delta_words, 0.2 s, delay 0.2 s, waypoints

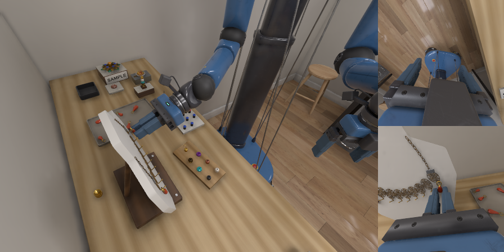R -122 370 312, -79 31 -53, -55 0 83, 11. L 426 387 268, 0 100 0, -99 0 13, 94. Base. Camera 509, 3 74 67, 100 -4 0

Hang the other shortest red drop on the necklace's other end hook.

R left 3 down 3 near 3 tipaway 0 close 11 L right 0 B500501501
